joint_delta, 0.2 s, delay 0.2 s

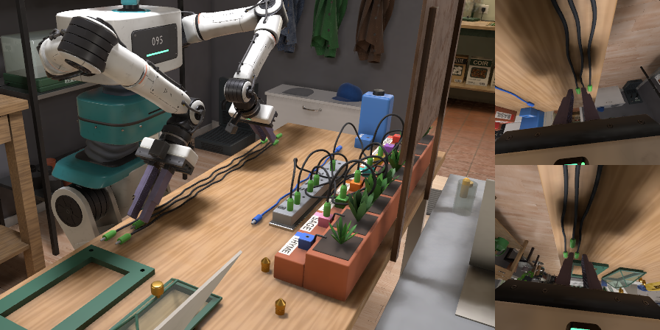R joints 110 37 -134 123 83 -100 -4, 340 -359 902, -5 -70 -71, 100 -7 0, 20. L joints 105 13 -126 110 92 -100 -3, 380 231 901, 6 70 -71, -100 8 0, 20. Torso joints 362. Base. Camera 943 -1114 1412, -39 84 -38, 90 43 2

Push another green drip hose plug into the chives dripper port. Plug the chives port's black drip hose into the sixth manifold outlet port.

R504542458507452522479500 L496542470513464518486500 T502 B500500500
